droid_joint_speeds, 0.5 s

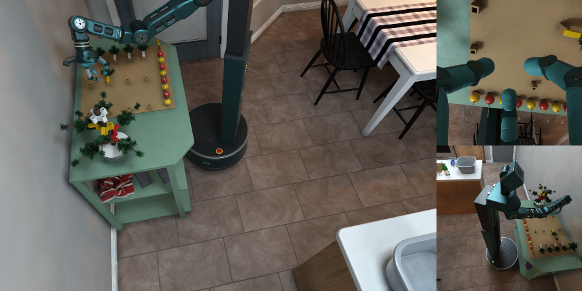R joints -38 62 61 34 -105 137, 488 386 1045, -10 -10 -99, 13 -99 9, 38, tips 0 -27 152, 24 14 153, -23 13 153. Torso joints 664. Base. Camera -280 1257 2048, 10 -52 -85, -97 -23 2

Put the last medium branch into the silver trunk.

[0.45, -0.14, -0.16, 0.37, -0.10, -0.60, 0.74, 0.000, 0.000, 0.000, 0.000, 0.000, 0.000, 0.000, 0.000, 0.000, 0.000, 0.000, 0.000, 0.000]
